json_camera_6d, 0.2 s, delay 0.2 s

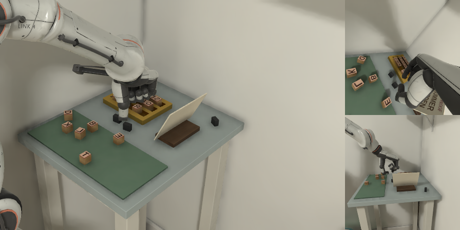R -127 -11 1259, -6 78 62, 11 -62 78, 10, tips 25 44 155, 25 89 157, 9 62 105, -14 57 94, -30 55 85. Camera 769, 6 -83 -55
{"arm": {"position": [-0.127, -0.011, 1.259], "rotation": [-0.992, -0.118, 0.053, 0.115, -0.615, 0.780], "gripper": 0.010, "thumb": [0.025, 0.044, 0.155], "index": [0.025, 0.089, 0.157], "middle": [0.009, 0.062, 0.105], "ring": [-0.014, 0.057, 0.094], "little": [-0.030, 0.055, 0.085]}}

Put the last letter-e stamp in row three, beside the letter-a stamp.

{"arm": {"position": [-0.134, 0.005, 1.240], "rotation": [-0.935, -0.238, 0.264, 0.354, -0.565, 0.745], "gripper": 0.010, "thumb": [0.025, 0.044, 0.155], "index": [0.025, 0.089, 0.157], "middle": [0.009, 0.062, 0.105], "ring": [-0.014, 0.057, 0.094], "little": [-0.030, 0.056, 0.084]}}
